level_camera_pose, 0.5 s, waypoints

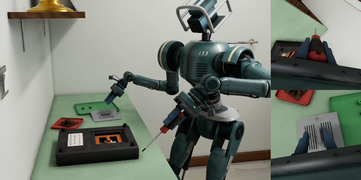R -181 554 1877, -65 74 -15, -33 -10 94, 36. L 122 398 1053, -70 70 -12, -54 -63 -55, 31. Base. Camera 659, 0 25 97, 100 1 0
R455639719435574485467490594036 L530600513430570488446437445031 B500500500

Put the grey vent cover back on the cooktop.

R451657720434574486469490595036 L530600513430570488446436445000
